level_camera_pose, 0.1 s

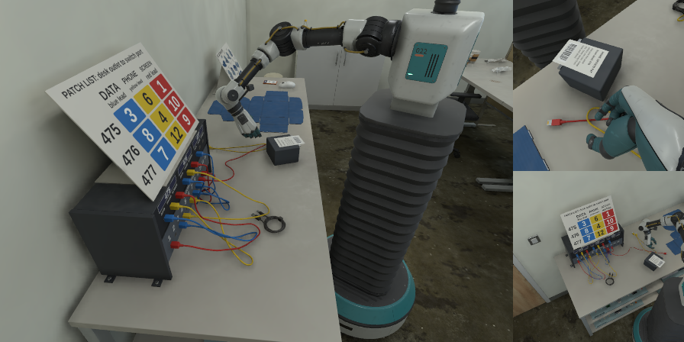R 3 607 1154, 38 75 54, 42 38 -82, 14, tips 15 26 124, 15 67 125, 6 43 74, -10 40 66, -21 39 60. Base. Camera 683, 0 58 81, 100 0 0
R501652539538575554542538418014t500500500i500500500m500500500r500500500l500500500 B500500500

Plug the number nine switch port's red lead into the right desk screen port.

R504651545539576552554526420014t501499500
